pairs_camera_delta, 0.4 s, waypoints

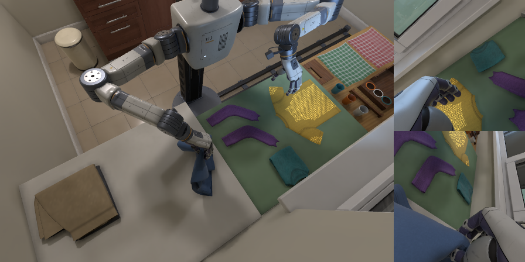R 20 91 766, 5 75 66, 97 -19 14, 4, tips 18 39 123, 22 60 126, 5 57 125, -12 54 121, -27 54 109. L 391 -211 852, -2 37 93, -61 -74 28, 83, tips 15 2 125, 21 -96 125, 4 -96 125, -13 -96 122, -28 -97 106. Base. Camera 914, 3 -37 -93

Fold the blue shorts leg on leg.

R: position x=+18 y=-14 z=-22 rotation rx=-0.9 ry=+0.7 rz=-0.3 grip=-4 thumb thumb_x=+1 thumb_y=+27 thumb_z=-13 index index_x=-1 index_y=-19 index_z=-7 middle middle_x=+0 middle_y=-8 middle_z=-4 ring ring_x=+0 ring_y=-1 ring_z=-1 | L: position x=+0 y=+0 z=+0 grip=+1 thumb thumb_x=+0 thumb_y=+0 thumb_z=+0 index index_x=+0 index_y=+0 index_z=+0 middle middle_x=+0 middle_y=+0 middle_z=+0 ring ring_x=+0 ring_y=+0 ring_z=+0 little little_x=+0 little_y=+0 little_z=+0 | base forward=+0 left=+0 turn_left=+0.0
